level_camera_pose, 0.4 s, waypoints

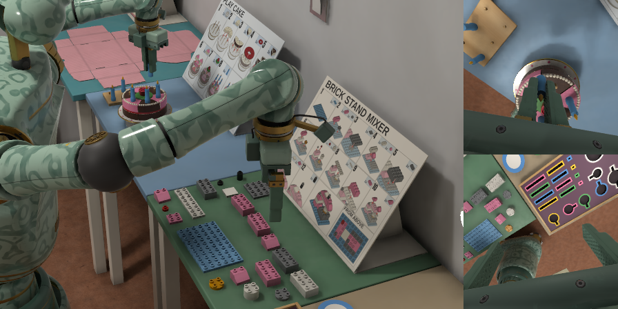R 74 742 1106, 0 100 0, 6 0 -100, 110. L -229 932 2046, 1 100 0, 80 -1 -60, 10. Base. Camera 1081, 0 51 86, 100 -1 0
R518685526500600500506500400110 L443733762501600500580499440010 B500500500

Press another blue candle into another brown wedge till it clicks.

L446735753501600499580499440000
